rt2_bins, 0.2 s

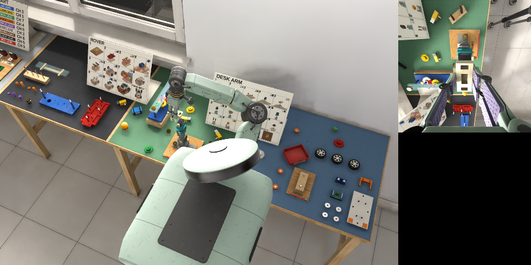R 499 359 314, 0 14 -99, -100 0 0, 31. Base. Camera -419 -221 1669, 51 26 -82, 41 -91 -3

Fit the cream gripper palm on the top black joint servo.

0 127 120 126 128 128 128 212 128 128 128
